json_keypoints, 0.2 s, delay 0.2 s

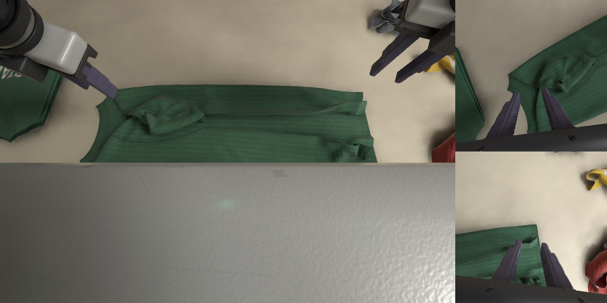R 456 -323 964, 25 -7 -97, -35 -94 -2, 39. L 419 252 963, 31 2 -95, -32 -94 -12, 45. Base. Head 0 66. Camera 130 0 1301, 41 0 -91, 0 -100 0
{"right": {"points": [426.0, -314.5, 1080.1, 465.8, -295.0, 964.7, 445.4, -350.2, 963.4]}, "left": {"points": [381.9, 249.6, 1077.2, 408.8, 221.2, 959.2, 429.5, 281.9, 967.0]}, "base": [0.0, 0.0, 0.000], "head": [0.000, 1.150]}

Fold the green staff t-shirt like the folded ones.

{"right": {"points": [423.9, -269.1, 1067.0, 457.8, -257.6, 949.4, 427.0, -300.7, 948.3]}, "left": {"points": [377.4, 256.4, 1062.6, 395.4, 235.3, 941.4, 430.2, 288.1, 954.6]}, "base": [-0.2, 0.0, 0.000]}
